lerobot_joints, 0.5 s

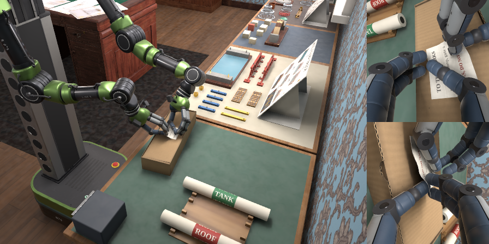R joints -16 5 96 6 -85 1, 611 -51 84, 77 28 -57, 57 8 82, 0, tips 0 -5 145, 12 5 146, -12 7 146. L joints -7 33 50 39 -100 -22, 653 -19 80, 30 -76 -57, -88 1 -47, 0, tips 0 7 144, 12 -10 146, -12 -10 147. Torso joints 633. Base. Camera 1053 -827 843, -33 71 -62, 90 43 2
{"right_j1.pos": -15.8, "right_j2.pos": 4.8, "right_j3.pos": 95.5, "right_j4.pos": 5.5, "right_j5.pos": -85.0, "right_j6.pos": 0.8, "right_grip.pos": 0, "right_thumb_x.pos": 0.0, "right_thumb_y.pos": -5.3, "right_thumb_z.pos": 144.9, "right_index_x.pos": 11.5, "right_index_y.pos": 4.9, "right_index_z.pos": 146.1, "right_middle_x.pos": -11.5, "right_middle_y.pos": 6.6, "right_middle_z.pos": 145.6, "left_j1.pos": -7.1, "left_j2.pos": 33.2, "left_j3.pos": 49.5, "left_j4.pos": 38.8, "left_j5.pos": -99.8, "left_j6.pos": -21.6, "left_grip.pos": 0, "left_thumb_x.pos": 0.0, "left_thumb_y.pos": 6.9, "left_thumb_z.pos": 143.6, "left_index_x.pos": 11.5, "left_index_y.pos": -9.9, "left_index_z.pos": 146.4, "left_middle_x.pos": -11.5, "left_middle_y.pos": -9.7, "left_middle_z.pos": 146.5, "t1.pos": 633.3, "forward.pos": 0.0, "left.pos": 0.0, "turn_left.pos": 0.0}

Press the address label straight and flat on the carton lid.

{"right_j1.pos": -15.8, "right_j2.pos": 8.8, "right_j3.pos": 93.9, "right_j4.pos": 5.0, "right_j5.pos": -93.7, "right_j6.pos": -0.1, "right_grip.pos": 0, "right_thumb_x.pos": 0.0, "right_thumb_y.pos": -6.6, "right_thumb_z.pos": 145.0, "right_index_x.pos": 11.5, "right_index_y.pos": 6.8, "right_index_z.pos": 146.1, "right_middle_x.pos": -11.5, "right_middle_y.pos": 7.7, "right_middle_z.pos": 145.7, "left_j1.pos": -7.1, "left_j2.pos": 33.4, "left_j3.pos": 48.3, "left_j4.pos": 38.5, "left_j5.pos": -98.7, "left_j6.pos": -22.2, "left_grip.pos": 9, "left_thumb_x.pos": 0.0, "left_thumb_y.pos": 18.3, "left_thumb_z.pos": 147.8, "left_index_x.pos": 11.5, "left_index_y.pos": -9.3, "left_index_z.pos": 146.8, "left_middle_x.pos": -11.5, "left_middle_y.pos": -10.7, "left_middle_z.pos": 146.5, "t1.pos": 632.9, "forward.pos": 0.0, "left.pos": -0.1, "turn_left.pos": 0.0}
